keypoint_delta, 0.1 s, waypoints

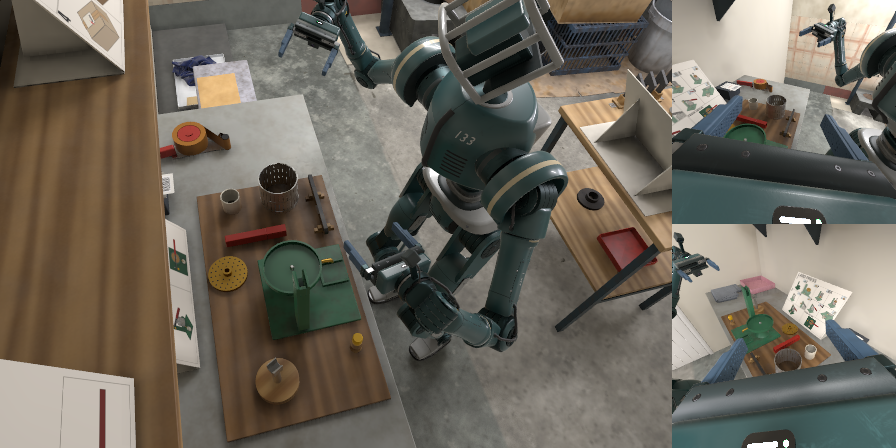R -47 788 1021, -34 28 -90, -93 -21 29, 110. L 116 828 512, -49 17 85, 87 13 48, 110. Base. Camera 2050, 4 83 55, 100 -5 0

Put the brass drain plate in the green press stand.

R501500500500499500500499500 L501500500500499500500499500 B505489495
